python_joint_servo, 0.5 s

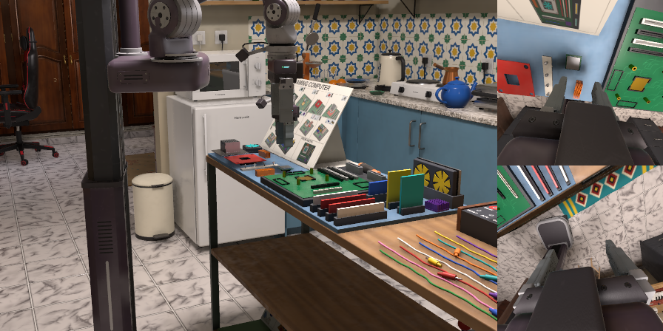R joints 40 16 26 119 0 19 -40, 292 -379 296, 0 0 -100, 0 -100 0, 94. L joints -3 53 26 98 5 3 11, 402 169 115, 0 0 -100, 23 -97 0, 50. Torso joints 913. Base. Camera 39 -1748 512, 12 96 -24, 99 -13 -1
right.servo_j([0.691, 0.276, 0.457, 2.070, 0.004, 0.339, -0.694])
right.gripper.move(0.094)
left.servo_j([-0.052, 0.928, 0.450, 1.706, 0.087, 0.054, 0.199])
left.gripper.move(0.050)
torso.move(0.913)
base.move(0.000, 0.000, 0.000)

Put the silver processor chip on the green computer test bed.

right.servo_j([0.690, 0.276, 0.458, 2.071, 0.001, 0.339, -0.691])
left.servo_j([0.027, 1.021, 0.443, 1.625, 0.047, 0.047, 0.193])
